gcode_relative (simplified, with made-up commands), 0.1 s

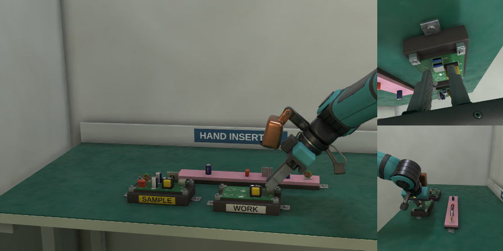R 289 277 63, -16 64 -75, -97 -24 0, 23. Camera -851 -83 491, 87 44 -24, 44 -90 -2

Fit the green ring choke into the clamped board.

G91 G1 X6.5 Y-2.7 Z0.8
